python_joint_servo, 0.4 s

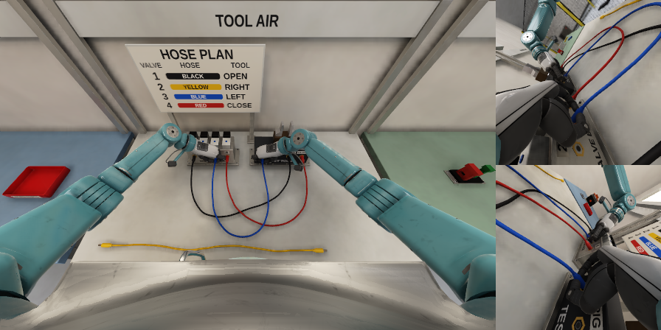R joints 44 18 -50 64 76 -51 -75, 531 -61 52, 27 10 -96, 4 99 12, 1, tips 20 36 105, 18 58 108, 7 45 63. L joints 45 24 -46 59 87 -61 -91, 530 141 53, 23 -13 -96, 5 99 -12, 0, tips 21 -39 105, 18 -62 107, 7 -45 62. Torso joints 410. Base. Head 0 56. Camera 105 0 635, 57 0 -82, 0 -100 0
right.servo_j([0.764, 0.314, -0.868, 1.119, 1.331, -0.891, -1.309])
right.gripper.move(0.001)
right.move_thumb(0.020, 0.036, 0.105)
right.move_index(0.018, 0.058, 0.108)
right.move_middle(0.007, 0.045, 0.063)
left.servo_j([0.788, 0.421, -0.798, 1.024, 1.526, -1.067, -1.587])
left.gripper.move(0.000)
left.move_thumb(0.021, -0.039, 0.105)
left.move_index(0.018, -0.062, 0.107)
left.move_middle(0.007, -0.045, 0.062)
torso.move(0.410)
base.move(0.000, 0.000, 0.000)
head.move(0.001, 0.969)

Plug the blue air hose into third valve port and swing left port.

right.servo_j([0.792, 0.287, -0.848, 1.035, 1.351, -0.870, -1.386])
right.gripper.move(0.000)
right.move_thumb(0.020, 0.052, 0.096)
right.move_index(0.022, 0.041, 0.098)
left.servo_j([0.789, 0.409, -0.771, 0.990, 1.526, -1.012, -1.659])
left.move_thumb(0.020, -0.052, 0.097)
left.move_index(0.021, -0.046, 0.098)
